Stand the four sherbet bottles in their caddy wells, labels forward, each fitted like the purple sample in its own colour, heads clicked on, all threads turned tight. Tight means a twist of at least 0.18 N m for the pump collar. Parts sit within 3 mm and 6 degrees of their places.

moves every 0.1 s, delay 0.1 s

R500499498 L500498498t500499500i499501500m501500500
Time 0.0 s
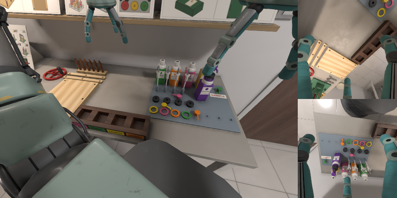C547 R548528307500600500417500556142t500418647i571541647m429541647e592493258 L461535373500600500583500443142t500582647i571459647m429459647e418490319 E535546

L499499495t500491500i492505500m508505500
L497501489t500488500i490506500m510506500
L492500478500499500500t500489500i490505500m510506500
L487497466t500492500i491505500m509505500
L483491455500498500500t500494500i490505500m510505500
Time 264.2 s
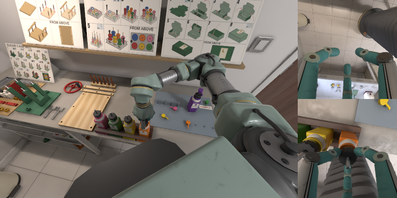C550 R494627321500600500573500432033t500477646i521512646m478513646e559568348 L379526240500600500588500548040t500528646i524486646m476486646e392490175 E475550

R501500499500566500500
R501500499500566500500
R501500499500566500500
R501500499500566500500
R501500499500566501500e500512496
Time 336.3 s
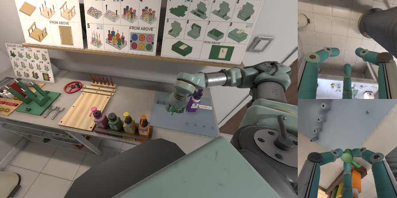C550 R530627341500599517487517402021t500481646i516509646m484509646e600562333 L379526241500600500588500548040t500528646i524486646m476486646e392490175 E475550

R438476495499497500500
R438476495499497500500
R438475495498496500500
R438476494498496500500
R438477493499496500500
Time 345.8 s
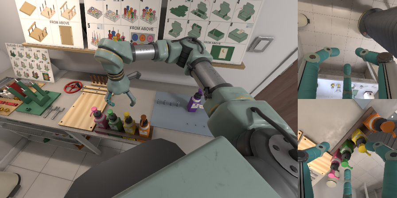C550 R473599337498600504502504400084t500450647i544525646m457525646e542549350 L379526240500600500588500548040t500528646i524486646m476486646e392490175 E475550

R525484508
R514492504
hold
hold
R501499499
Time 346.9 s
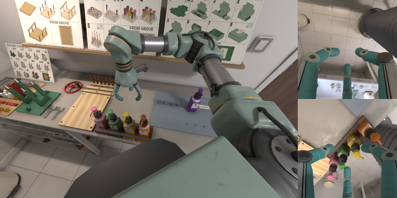C550 R477597338500600500501500400063t500461647i535520646m465520647e546547350 L379526240500600500588500548040t500528646i524486646m476486646e392490175 E475550

R458520484500510500500t500504500i496498500m504498500
R454523482500511501500t500510497i488493496m513493496e452524493
R454523482500511501500t500503500i498499500m503499500e452525490
R459522484500511501500i498499501m502499501
R470516488500508500500t500508498i490494497m510494497
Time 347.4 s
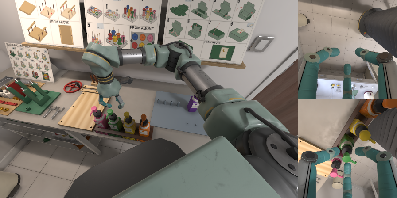C550 R456607331500600500484500401041t500472646i525514646m476514646e525556347 L379526240500600500588500548040t500528646i524486646m476486646e393490175 E475550

R481512492500505500500t500522490i473484486m527484485
R492506495t500498501i501501501m498501501
R497501498500501501500
hold
hold
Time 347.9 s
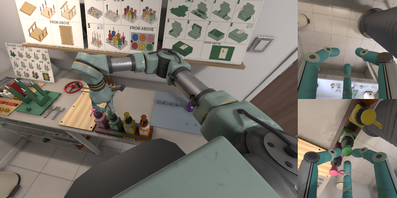C550 R451611328500600499480499402032t500474646i520512645m480512645e519559345 L379526240500600500588500548040t500528646i524486646m476486646e392490175 E475550

hold
R502505500
R501510500
R501514500
R501514500
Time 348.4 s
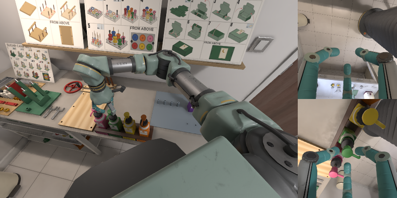C550 R451613329500600499480499402039t500472647i524514646m476514647e519561345 L379526240500600500588500548040t500528646i524486646m476486646e392490175 E475550

hold
R502504499
hold
Rt500505500i497498500m504498500
hold
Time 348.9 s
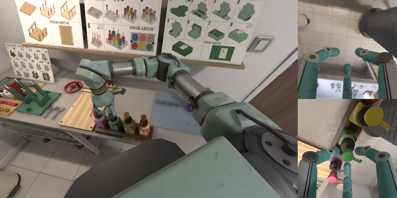C550 R451616329500600499480499402038t500473647i523514646m477514647e519563345 L379526240500600500588500548040t500528646i524486646m476486646e392490175 E475550

Rt500506500i496498500m504497500
Rt500506500i496498500m504497500
Rt500505500i496498500m504497500
Rt500501500i496498500m505498500
Ri499499501m505498500
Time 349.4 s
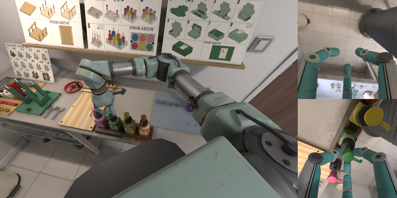C550 R451616329500600499480499402025t500480647i518511647m482510647e519563345 L379526240500600500588500548040t500528646i524486646m476486646e392490175 E475550

Rt500508497i493496497m508496496
Rt500515493i485491491m515492491
hold
Rt500513494m514492492
R501497500m514491492
R501496499i485491492
R501495499t500513494
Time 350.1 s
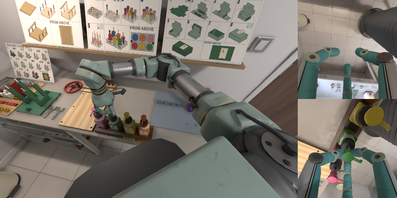C550 R451617329500600499480499402022t500482646i517510646m484509646e519563345 L379526240500600500588500548040t500528646i524486646m476486646e392490175 E475550

R502494499t500515493i483490490m517490490
Rt500516492i481488488m519489488
Rt500517492i480488488m520488488
hold
R501497500
Ri480487488
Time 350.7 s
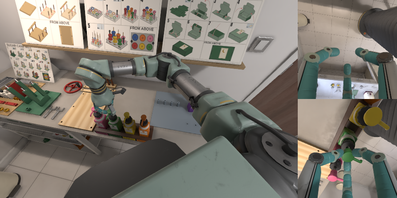C550 R451616329500600499480499402021t500482646i517510646m484509646e519563345 L379526240500600500588500548040t500528646i524486646m476486646e392490175 E475550

hold
R502500499
R502502499t500513494i485490491m515491491
R502502499t500504499i495497498m505497498
Rt500499500i501500500m499500500
Rt500498500i502501500m498501500
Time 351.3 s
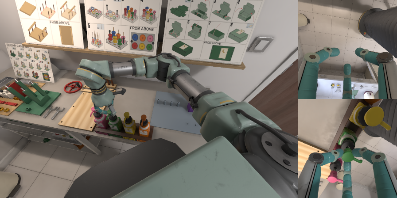C550 R451616329500600499480499402023t500481647i518511646m483510646e519563345 L379526240500600500588500548040t500528646i524486646m476486646e392490175 E475550

Rt500497500i502502500m497501500
Rt500497500i503502500m497502500
Rt500494499i504502500m496503500
Rt500495500i503501500
Rt500497500
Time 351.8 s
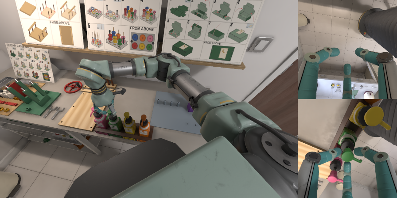C550 R451616329500600499480499402034t500475646i522513646m479512646e519563345 L379526240500600500588500548040t500528646i524486646m476486646e392490175 E475550

hold
R502498499m499500500
R501493499
R502486500t500496500i504502500m496502500
R506477501t500487500i511506500m489506500
R512471503t500480500i518510500m482510500
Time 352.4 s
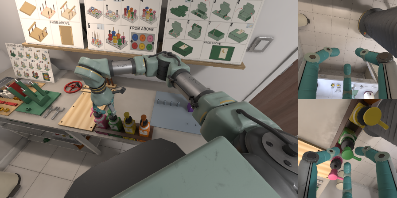C550 R451613329500600499480499402046t500469647i527515646m474515647e520561345 L379526240500600500588500548040t500528646i524486646m476486646e392490175 E475550

R523468508t500481500i517510500m483510500
R534466512
R544465516
R548463517
R547464517
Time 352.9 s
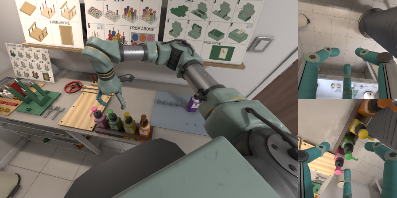C550 R465598335500600500480500402084t500450647i543525646m457525647e534550349 L379526240500600500588500548040t500528646i524486646m476486646e392490175 E475550

R543467515
R533474511
R522482507
R512490503
hold
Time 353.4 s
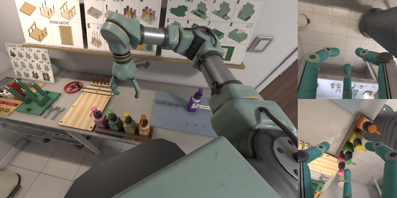C550 R478588340500600499480499402084t500450647i543525646m457525647e546543350 L379526240500600500588500548040t500528646i524486646m476486646e392490175 E475550

hold
hold
hold
hold
hold
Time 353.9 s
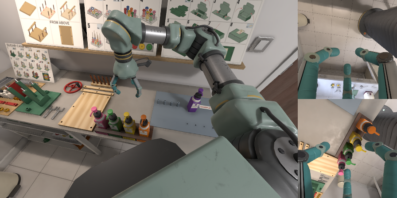C550 R478588340500600499480499402084t500450647i543525646m457525647e547543350 L379526240500600500588500548040t500528646i524486646m476486646e392490175 E475550

hold
hold
hold
hold
hold
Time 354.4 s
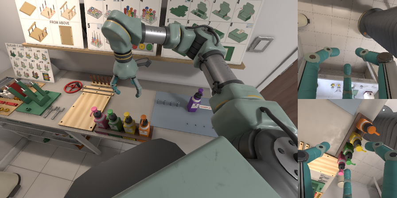C550 R478588340500600499480499402084t500450647i543525646m457525647e547543350 L379526240500600500588500548040t500528646i524486646m476486646e392490175 E475550

done
